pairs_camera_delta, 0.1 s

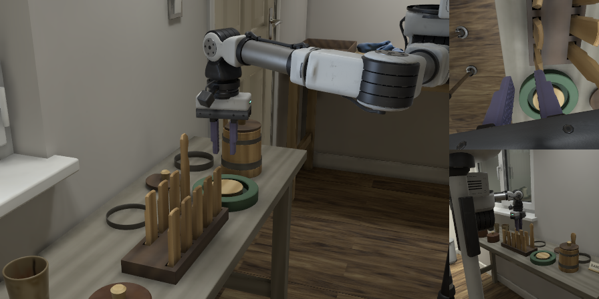R 0 -3 1188, 1 94 35, -98 -6 19, 26. Base. Camera 613, 0 -94 -35

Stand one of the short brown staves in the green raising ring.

position x=-13 y=+15 z=+27 rotation rx=+0.0 ry=+7.3 rz=+3.3 | base forward=+0 left=+0 turn_left=+0.0
